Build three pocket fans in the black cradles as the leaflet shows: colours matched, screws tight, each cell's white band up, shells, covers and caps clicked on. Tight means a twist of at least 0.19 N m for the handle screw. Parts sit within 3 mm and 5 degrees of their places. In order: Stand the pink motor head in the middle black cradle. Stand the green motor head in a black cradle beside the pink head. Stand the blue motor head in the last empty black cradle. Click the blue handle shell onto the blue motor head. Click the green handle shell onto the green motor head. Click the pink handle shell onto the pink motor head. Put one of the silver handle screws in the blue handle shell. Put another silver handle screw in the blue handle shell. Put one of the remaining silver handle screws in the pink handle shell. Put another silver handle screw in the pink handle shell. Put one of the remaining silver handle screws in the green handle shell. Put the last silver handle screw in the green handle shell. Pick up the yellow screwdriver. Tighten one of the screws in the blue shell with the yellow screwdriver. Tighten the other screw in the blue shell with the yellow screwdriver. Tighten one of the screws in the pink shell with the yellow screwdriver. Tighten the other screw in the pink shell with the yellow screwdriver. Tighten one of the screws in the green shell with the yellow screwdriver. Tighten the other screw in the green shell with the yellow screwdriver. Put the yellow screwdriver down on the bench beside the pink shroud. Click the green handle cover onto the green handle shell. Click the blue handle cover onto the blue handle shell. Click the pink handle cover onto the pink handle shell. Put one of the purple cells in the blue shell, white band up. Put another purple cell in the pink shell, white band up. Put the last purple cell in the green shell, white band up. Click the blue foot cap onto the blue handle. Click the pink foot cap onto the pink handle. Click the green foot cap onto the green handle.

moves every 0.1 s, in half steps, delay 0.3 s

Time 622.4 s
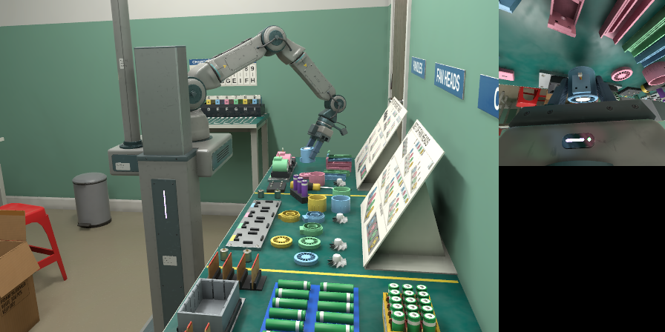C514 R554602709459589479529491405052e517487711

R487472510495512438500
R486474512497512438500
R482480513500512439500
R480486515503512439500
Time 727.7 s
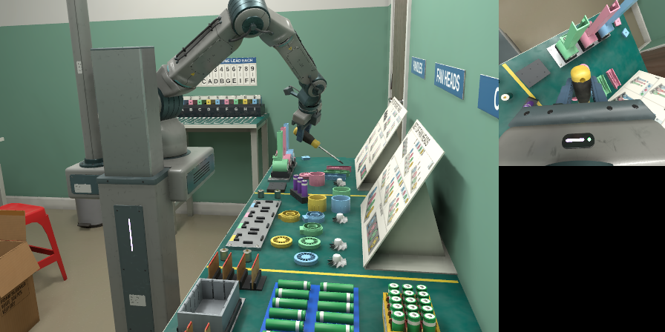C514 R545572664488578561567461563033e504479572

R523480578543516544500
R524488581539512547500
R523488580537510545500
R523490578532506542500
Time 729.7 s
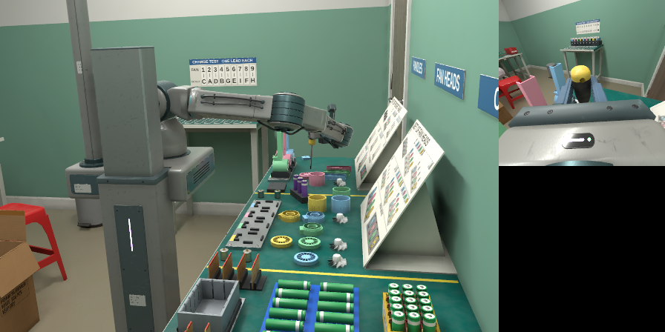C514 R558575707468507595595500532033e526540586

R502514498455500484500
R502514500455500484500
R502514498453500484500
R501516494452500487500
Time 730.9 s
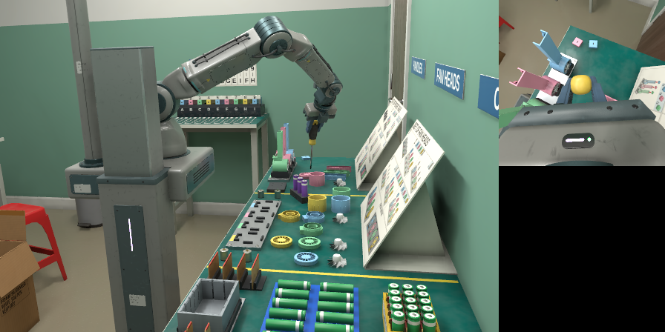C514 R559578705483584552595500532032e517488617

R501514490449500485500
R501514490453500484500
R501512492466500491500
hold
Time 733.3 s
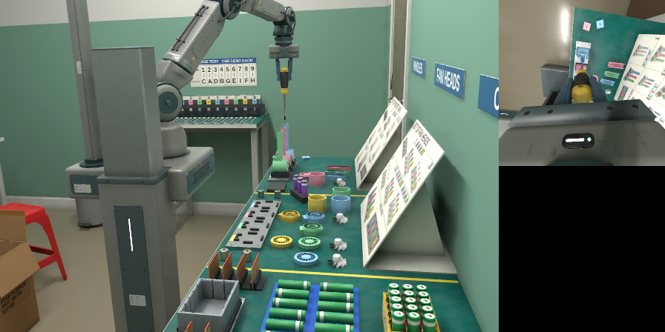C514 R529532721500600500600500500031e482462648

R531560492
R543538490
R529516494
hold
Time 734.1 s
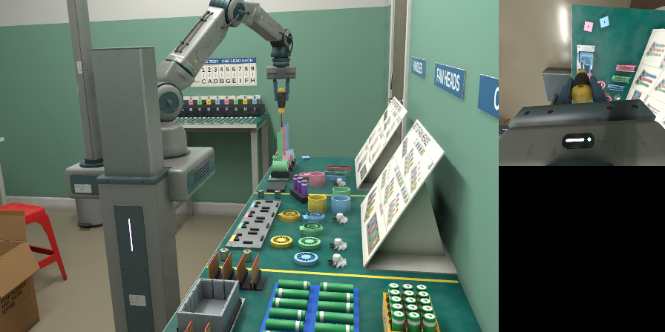C514 R531550723499600499600501494031e485467653

R501514504
R501520504502500500500
R500522502
R500520500
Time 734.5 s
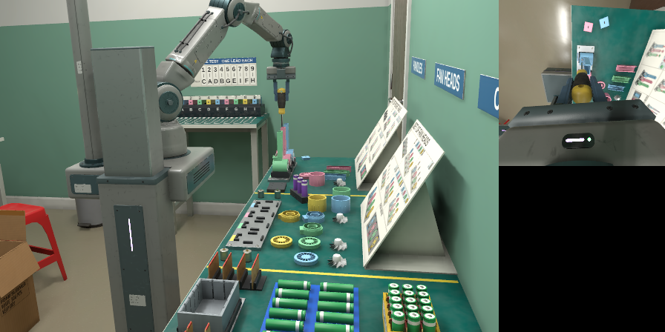C514 R531551723499600500600500494031e486467653

R500516498500502500500
R500510500500516500500
R500506500500538500500
R502502500500570500500
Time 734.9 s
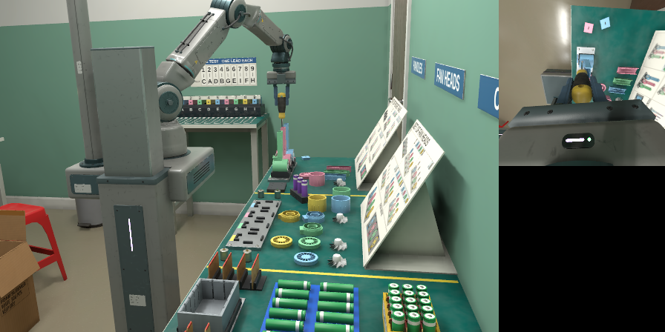C514 R531556724500600500600500494031e486468654

R502502498500596500500
R502502498500610500500
R502502498500612500500
R502502498498612500500
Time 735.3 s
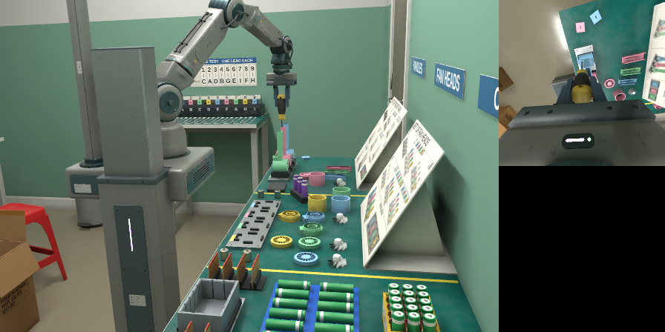C514 R532556724500600500587500450031e484468656

R502502498498614500500e482500517
R499502496500614500500
R499502496500614500500
R500502498500612500500
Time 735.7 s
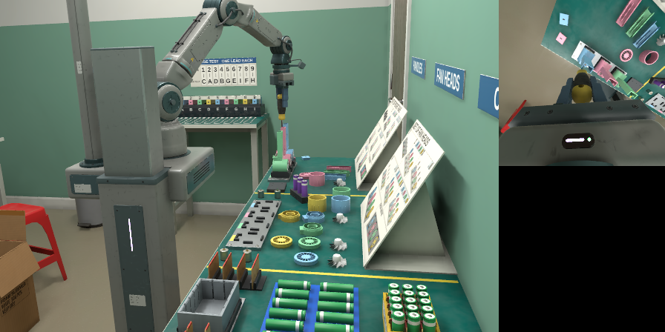C514 R532556723501600500524499403031e479467659

R500502498498612500500
R498502498498614500500
R498502498500614500500
R498502498500612498500
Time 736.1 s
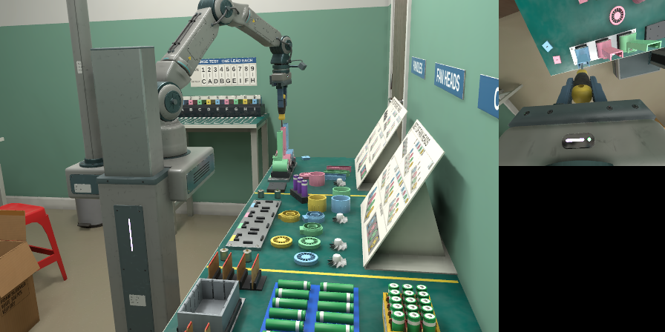C514 R532556722501600499446499416031e475467663

R496502499500612498500
R498502500500614500500
R498502500500614500500
R498502500498612500500e484508516
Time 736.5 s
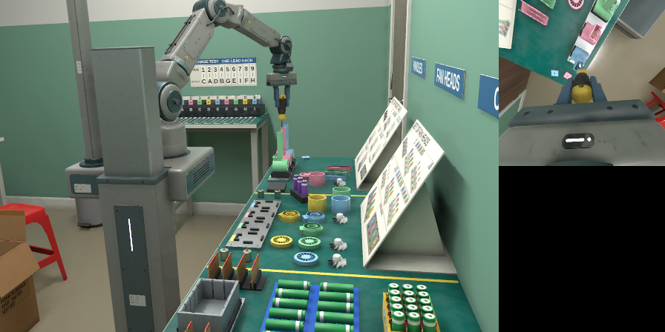C514 R532556722500600498402500481031e470468667

R496500501498606498500
R498494500500568500500
R500486500500520500500
R502486500500460500500
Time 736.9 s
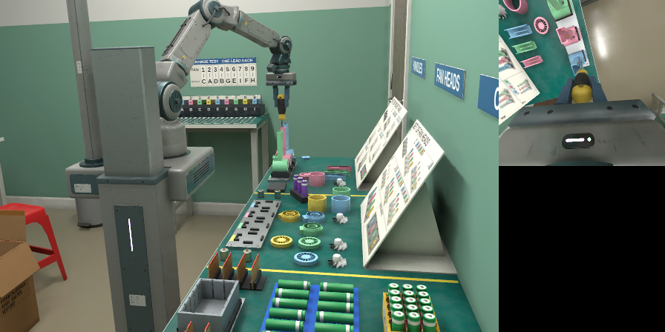C514 R531556722499600498418500557031e466470671

R502490500500414500500
R504496497500390500500
R504500499500384500500
R502500500500384500500
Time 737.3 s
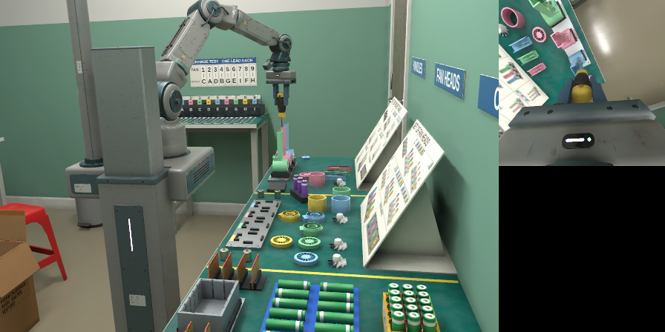C514 R531554722500600498408501540031e467469670

R502500500500386502500
R502498502500386502500
R502500502500386500500
R502500502500386500500
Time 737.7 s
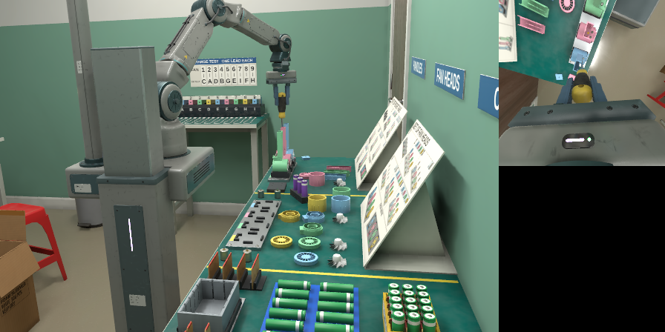C514 R532554722501600498409500459031e471467666

R500500502500386500500
R502498502500386502500e527500476
R500500502500386502500
R500500502500386502500
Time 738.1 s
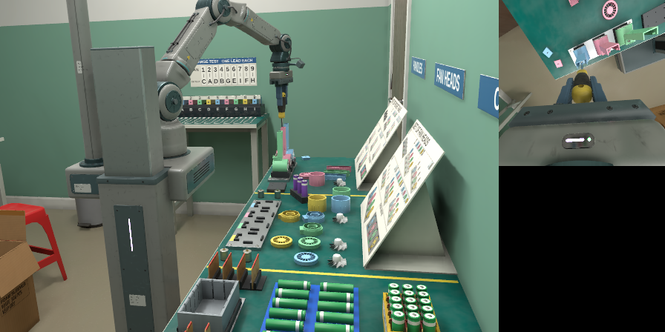C514 R532554723501600499469499405031e475467662

R499500504500384500500
R498500502502384500500
R498500502502386500500
R498500500500386500500
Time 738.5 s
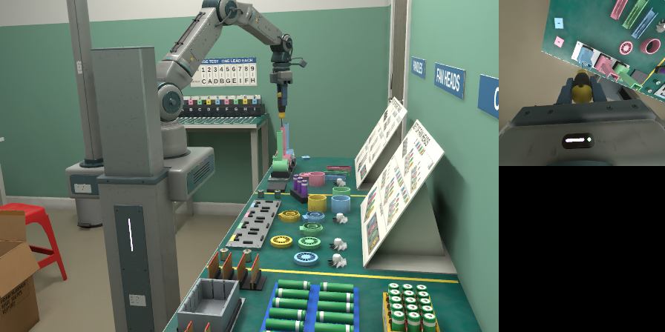C514 R532554723501600499549499413031e480467658

R496500501500386500500
R496500501500386500500
R498500500500386500500e527508480
R498498500500386500500
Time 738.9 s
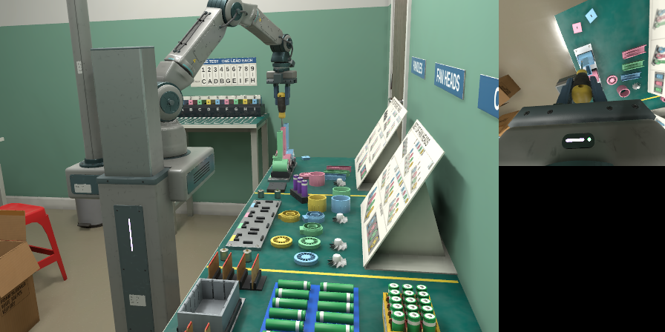C514 R532555724500600500597500477031e485468654

R498500498500386500500
R495500497500386500500
R498502498500392500500
R500504498500430500500
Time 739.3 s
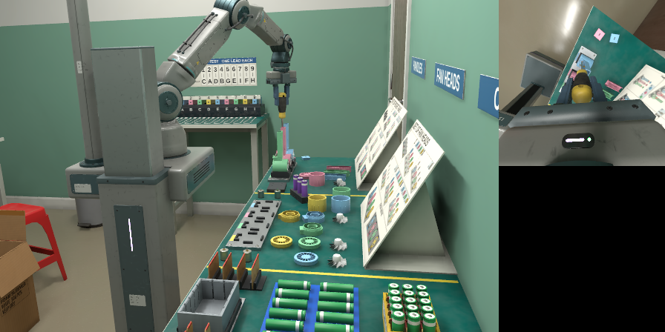C514 R531555724499600500583501556031e490469651

R500510500500476500500
R498510500500514500500
R500506500500538500500
R502502500500572500500
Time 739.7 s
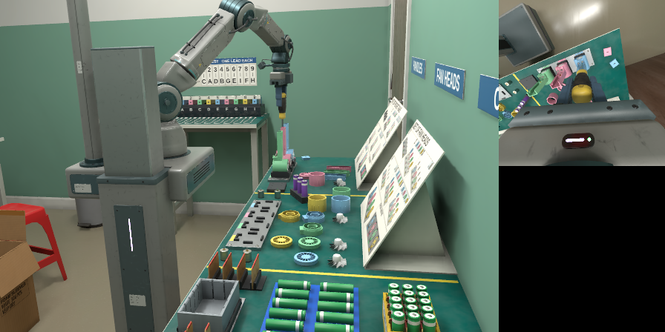C514 R531556723499600499545501589031e493471649

R502502502500604500500
R502502502498620500500
R502502502498622500500e478494517
R502502500498622500500
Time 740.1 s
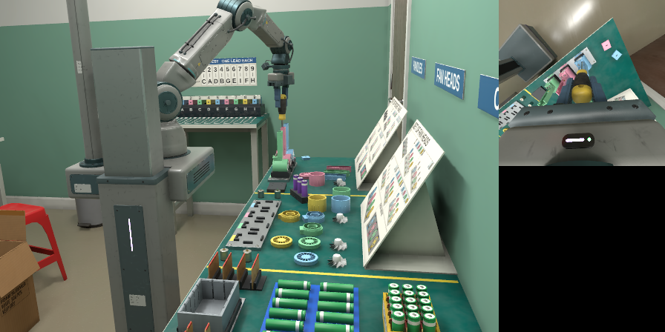C514 R531556723499600501581501559031e490469651

R504502499498622500500
R502502500498622500500
R502502498498622498500
R502502498500624498500
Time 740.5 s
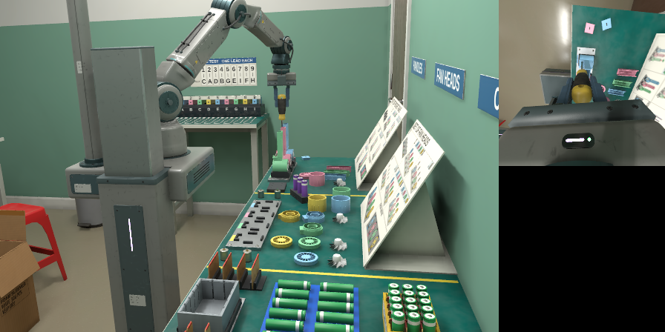C514 R532556724499600501597501476031e485468655

R501502496500624500500
R502502498500622500500
R500502498498622500500
R500502498498622500500e480502519
